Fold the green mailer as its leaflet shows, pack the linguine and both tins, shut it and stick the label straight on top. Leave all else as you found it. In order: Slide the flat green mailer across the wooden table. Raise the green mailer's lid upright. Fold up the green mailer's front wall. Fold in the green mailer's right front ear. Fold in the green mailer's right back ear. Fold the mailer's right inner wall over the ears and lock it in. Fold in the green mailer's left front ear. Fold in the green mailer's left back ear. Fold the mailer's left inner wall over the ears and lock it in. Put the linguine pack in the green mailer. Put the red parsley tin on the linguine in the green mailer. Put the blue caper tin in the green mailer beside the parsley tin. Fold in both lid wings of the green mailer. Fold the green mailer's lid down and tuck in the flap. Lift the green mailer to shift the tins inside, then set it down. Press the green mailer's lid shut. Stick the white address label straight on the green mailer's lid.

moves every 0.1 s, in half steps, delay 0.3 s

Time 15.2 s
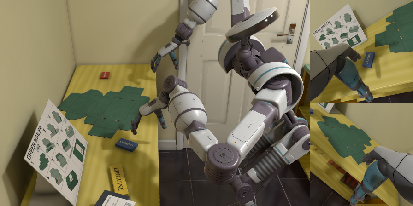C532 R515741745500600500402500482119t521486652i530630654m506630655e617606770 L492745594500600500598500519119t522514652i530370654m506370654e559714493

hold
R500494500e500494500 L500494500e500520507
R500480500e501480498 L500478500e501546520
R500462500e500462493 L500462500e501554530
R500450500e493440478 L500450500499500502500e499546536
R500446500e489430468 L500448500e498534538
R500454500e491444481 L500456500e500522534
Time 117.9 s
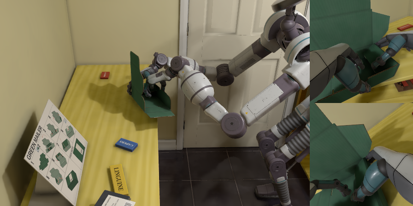C532 R478758710502534406403522506118t521490653i534629654m505628653e613768772 L496757694485597517598512516049t524491654i530422655m506422655e595752603

L493528500499490502500t517443483
Ri495485503m502465501 L492522501t516446483
Rm502466501 L489516502498492503500t514449483
Ri494486502m502467501 L486514502t513452484
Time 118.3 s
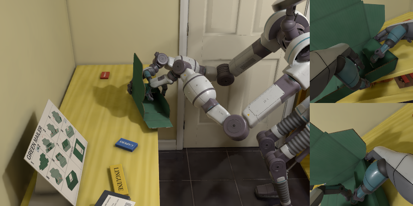C532 R479757710501535406402520506117t521488652i534624655m505627654e613768772 L499763692487598516598511518035t526478654i530422655m506422655e598754602

L482510502t512454484
Ri493487502 Lt512456485
Ri493485503m502468502 Lt512457486
Ri493485503 Lt512459486
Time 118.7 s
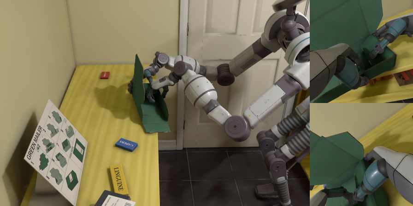C532 R479757710501535406402520507116t521488652i533622655m505627654e613768772 L500764692486598515598511518029t524471653i530422655m506422655e598755602

Ri493486502m503469502 Lt512460487
Ri493486502m503470502
Rm503471502 Lt514465489i500496500m500496500
Ri494487502 L484508506t515469490i500493500m500493500
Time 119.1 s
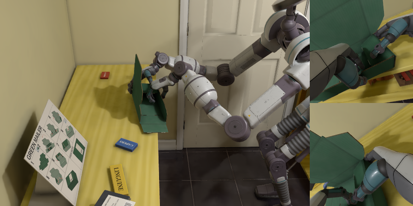C532 R479757710501536407402520507116t521488652i530623655m505625655e613768772 L500764692486598515598511519027t520469653i530422655m506422655e598755602

Rm503472501 L487508505t515473491i500490500m500490500
Rm503473501 L488506506t515478493i500489500m500489500
Ri496486502m503474501 L491506506t515481494i500491500m500491500
Rm503475501 L493504507t516481495
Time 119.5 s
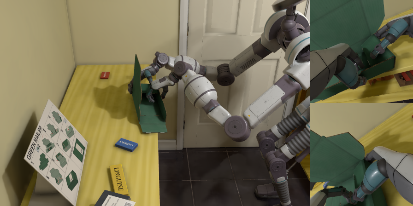C532 R479757710501535406402520506116t521488652i529623655m505625655e613768772 L500764692486598515598511519033t519469653i530416655m506415655e599755602

Ri496487502m503477501 L493504507t516481496
Ri497488502m503480501 L493502507t515480496
Rm502482500 L494502505t514480496
Ri497489502m502484500 L494502505t513479496
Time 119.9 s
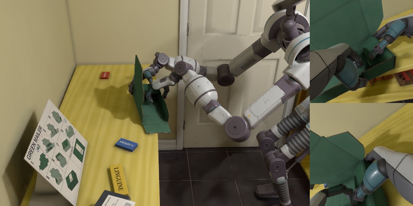C532 R479757709502535406402521506112t521488652i528619656m506621656e613768772 L501764692486598514597511519048t522475653i530407655m506407655e599755602

Rm502486500 L494500505t512479496
Ri498491501m502489500 L494500505
Ri498492501m501491500 Lt511479497
Rm501493500 L490500503t510480497
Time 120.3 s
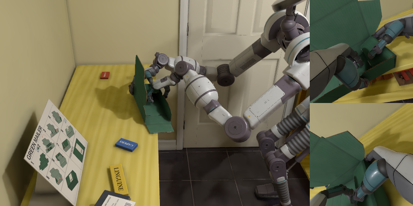C532 R480757708503534406402521505111t521488652i528618656m507619656e613768771 L502764693486598514597511519050t524477653i530407655m506407655e599756602

Ri498494501m501494500 Lt509480497
Rm501495500
Ri498492501m501497500 Lt508480497
Rm500498500
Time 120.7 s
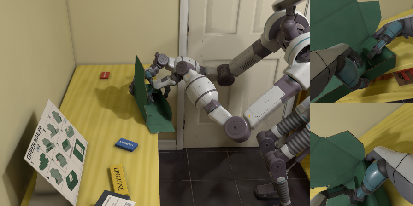C532 R480758708503534406403522504112t521488652i529619656m507620656e613768771 L503764693486598514597511519050t524477653i530407655m506407655e599756602

Ri499491502m500499500 Lt507480497
Rm500499500
Ri499490502m500501500 Lt506480497
Ri499487502m500501500
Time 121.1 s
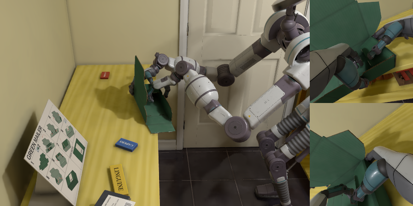C532 R480758708504533406403522504114t521488652i529622655m507623655e614768771 L502764693486598514597511519050t524477654i530407655m506407655e599756602

Rm500502500 Lt506481497
Ri499489502m500502500 Lt506481497
Rm499503500 Lt506482497
Rm499503499 Lt505482497
hold
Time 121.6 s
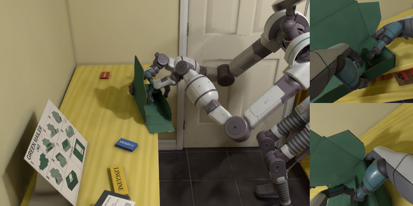C532 R480758708504533406403523504115t521488652i529621655m507625655e613768771 L502764693486598514597512520049t523476653i530407655m506407655e599756602

Rt500502501i499487503 L493500503499496502500t505483497
R503508492t500499500i498488503m500503500 L509494509494486498500
Ri498488502 L524484514490478493500e479490537
R503506492t500499499i499491501 L521466515491484496500t506485498
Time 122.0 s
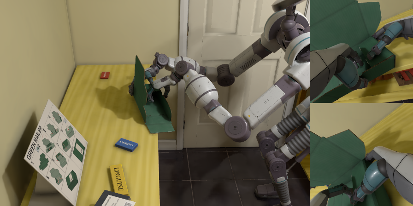C532 R480758708504533406403523504117t521488652i530622655m506628654e613768771 L502764693485598514597512520049t522476653i530407655m506407655e599756602

R502502494i500494501 L510448507496492499500t506488498
R500500493t499500500i500498500 L503440502t505491498
R499502494i500498501 L502442501t505494499
L500446503498498499500t505496499
